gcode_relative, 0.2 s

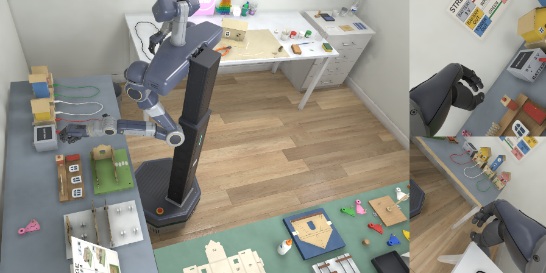R 409 -456 937, 1 6 -100, 44 89 6, 17, tips 15 31 124, 24 63 126, 6 63 125, -10 40 66, -21 40 59. L 328 427 943, 35 38 -85, -83 -29 -47, 7, tips 16 -37 123, 23 -59 124, 6 -60 124, -10 -41 65, -21 -39 58. Base. Camera -506 1072 2147, 19 -65 -74, -88 -45 17

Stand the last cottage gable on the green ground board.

T1 G91 G1 X0.0 Y0.0 Z0.0 A0.0 B0.0 C0.0 S16.9
T2 G91 G1 X-27.5 Y35.9 Z-6.4 A-2.8 B1.4 C3.3 S17.9
